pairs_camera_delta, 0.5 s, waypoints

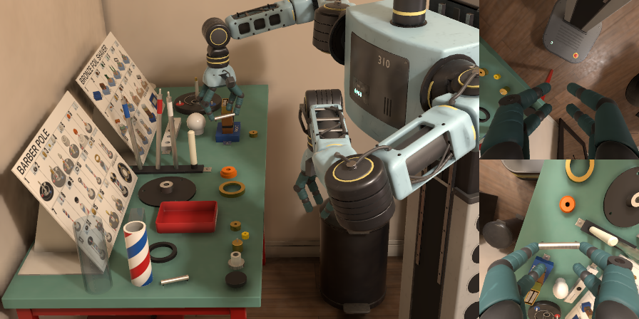R -50 -132 1871, 5 88 47, -91 23 -34, 56, tips 18 -36 131, 19 36 131, -19 30 131, -19 -29 131. L 169 94 1407, 5 88 47, 76 28 -59, 22, tips 19 19 131, 19 -20 131, -19 -19 131, -19 19 131. Base. Camera 906, -5 -88 -47

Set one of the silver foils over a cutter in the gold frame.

R: position x=-2 y=+1 z=+4 rotation rx=-0.4 ry=+0.1 rz=-0.1 grip=-15 thumb thumb_x=+0 thumb_y=+2 thumb_z=+0 index index_x=+0 index_y=-4 index_z=-1 middle middle_x=+0 middle_y=+0 middle_z=+0 ring ring_x=+0 ring_y=+0 ring_z=+0 | L: position x=-2 y=-1 z=+3 rotation rx=-0.3 ry=+0.1 rz=-0.2 grip=+1 thumb thumb_x=+0 thumb_y=+1 thumb_z=+0 index index_x=+0 index_y=+0 index_z=+0 middle middle_x=+0 middle_y=+0 middle_z=+0 ring ring_x=+0 ring_y=-1 ring_z=+0 | base forward=+0 left=-2 turn_left=-0.1
